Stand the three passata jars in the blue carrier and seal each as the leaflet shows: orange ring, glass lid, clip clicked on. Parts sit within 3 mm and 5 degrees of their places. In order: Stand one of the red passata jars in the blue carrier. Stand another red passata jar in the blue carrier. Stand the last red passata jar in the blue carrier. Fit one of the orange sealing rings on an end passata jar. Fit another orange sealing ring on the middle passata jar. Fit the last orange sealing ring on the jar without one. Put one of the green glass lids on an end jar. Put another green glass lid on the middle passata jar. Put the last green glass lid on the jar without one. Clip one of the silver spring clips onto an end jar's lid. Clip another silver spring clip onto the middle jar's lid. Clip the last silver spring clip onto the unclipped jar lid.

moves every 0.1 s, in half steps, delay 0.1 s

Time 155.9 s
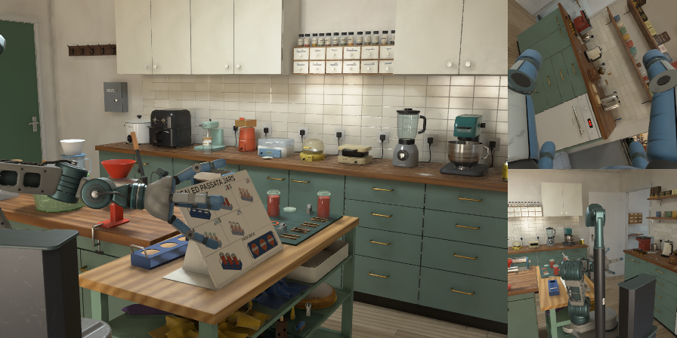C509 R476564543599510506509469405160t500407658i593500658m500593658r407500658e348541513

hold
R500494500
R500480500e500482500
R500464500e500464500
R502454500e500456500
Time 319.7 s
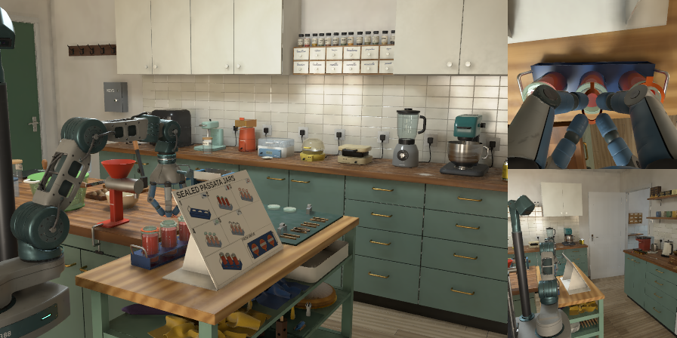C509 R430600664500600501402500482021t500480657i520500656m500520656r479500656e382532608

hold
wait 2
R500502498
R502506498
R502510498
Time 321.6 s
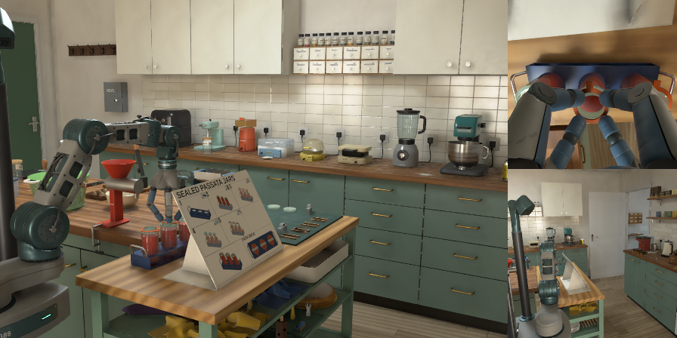C509 R430604665500600500402500481033t500473657i526500657m500525657r474500657e383533609

Ri504500500m500505500r496500500
R500502500m500505500
hold
Rt500496500i504500500m500504500r495500500
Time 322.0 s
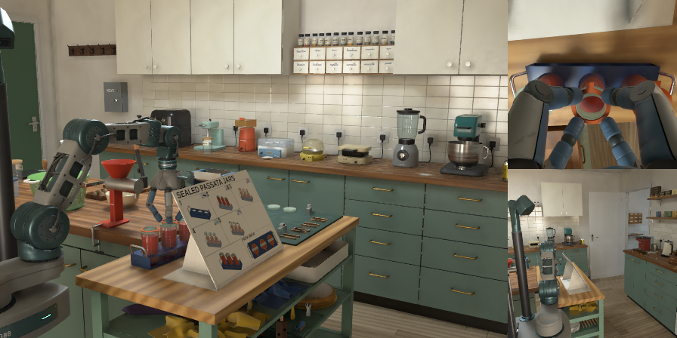C509 R430605665500600500402500481040t500470657i529500657m500530657r471500657e383533609

Ri504500500r496500500
hold
hold
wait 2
Rt500491500i509500500m500509500r491500500
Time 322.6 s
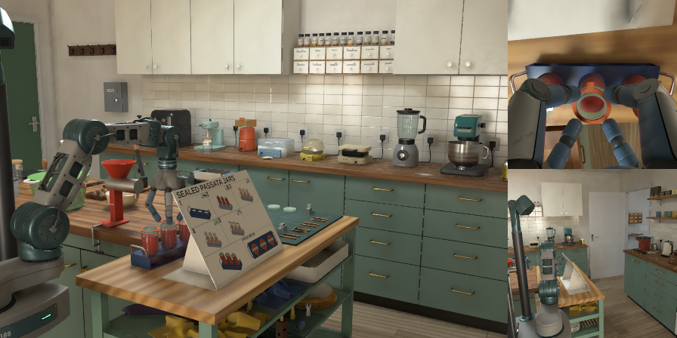C509 R430605665500600500402500481047t500466657i533500657m500533657r467500657e383533609

hold
Rr492500500
Rm500504500
hold
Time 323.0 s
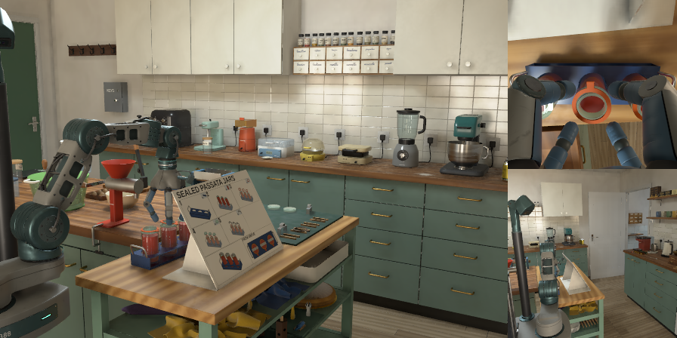C509 R430604665500600500402500481065t500458657i542500657m500542657r458500657e383533609

hold
R500502500
R500506500
R500510502
R498514500
R498514500
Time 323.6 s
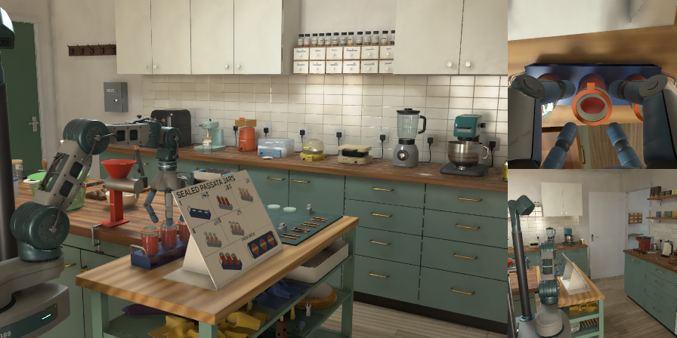C509 R430606665500600500402500481066t500458657i542500657m500542657r458500657e383533610

R500510500
hold
hold
Rt500505500i495500500m500496500r505500500
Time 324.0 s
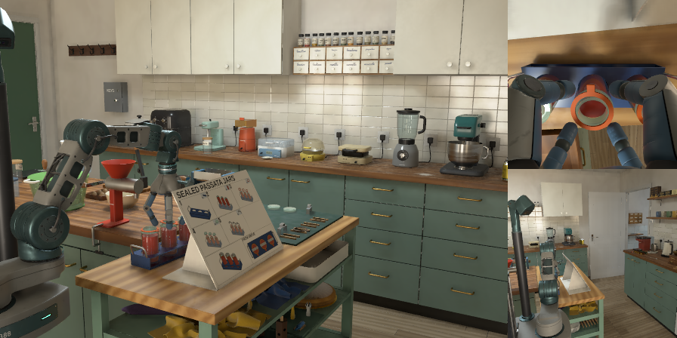C509 R430608665500600500402500481066t500458657i542500657m500542657r458500657e384534610

hold
Rt500505500i495500500m500496500r505500500
Rt500501500i498500500r502500500
Rt500504499i493500498m500493498r507500498
